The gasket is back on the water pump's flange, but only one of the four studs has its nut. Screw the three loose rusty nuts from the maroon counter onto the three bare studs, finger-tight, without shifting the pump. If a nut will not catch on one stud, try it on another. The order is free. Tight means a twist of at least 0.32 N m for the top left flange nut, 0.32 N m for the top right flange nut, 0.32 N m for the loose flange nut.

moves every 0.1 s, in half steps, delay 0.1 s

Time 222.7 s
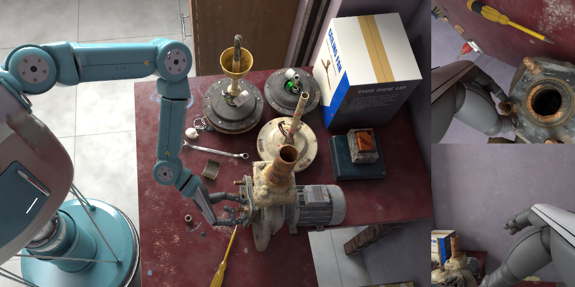C566 R431677243540560569590460483096t515488623i521606624m504606625e337707201 L517779323599515506499470595012t515472624i516433625m506457573e471711394

Lt499497501i499504501m500500501
Lt500496500i500504500
Lt500495500i500505500
Lt500499500
Lt500495499i500505499m500500499
L500500500502500500500t501493498i501507498m500500497
L500500500532504502500
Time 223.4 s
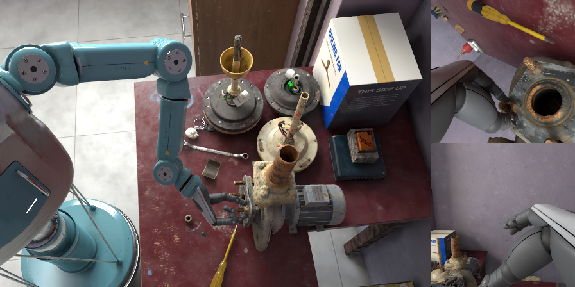C566 R431677243540560569590460483096t515488623i521606624m504606625e337707201 L517779323599515506499469595007t515469625i515436626m506457573e471711394

L500500500571510504500t501493498i501508498m500500497
L500500500591514505500t500493498m500500497
L500502500595514505500m500500497e532466444
L500502500597514507500m500500497
L500500500597514507500
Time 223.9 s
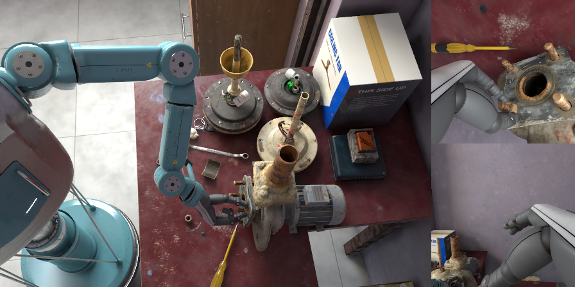C566 R431677243540560569590460483096t515488623i521606624m504606625e337707201 L517779323599514506510412546007t515469624i515437625m507457568e478704383

L500500500597514507500i501507498m500500497
L500500500597514507500
L498500500597512505500
L498502500597512505500m500499499
L500500500595514505500
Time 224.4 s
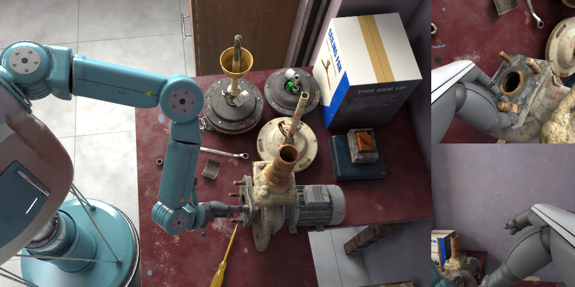C566 R431677243540560569590460483096t515488623i521606624m504606625e337707201 L517779323599514506515410459008t515469624i515437625m507456565e480703357

L498500502593514505500t500494499i501505499
L498500500565508504500t500497500i500502500
Lt501500500i500499500m500501500
Lt500501500i500499500
L500500502500500500500t500502500i500498500
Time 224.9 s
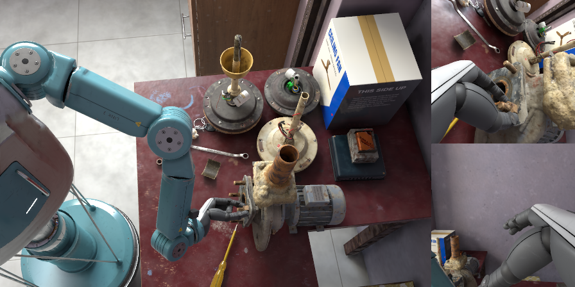C566 R431677243540560569590460483096t515488623i521606624m504606625e337707201 L517779323599515506514439422010t516470625i515435626m507456565e475707345

Lt500502500i500498500
L500500500t500505500i500496500m500500501
Lt500506500i500496500m500500505
Li500496500m500500504
Lm500500506
Lm500500505
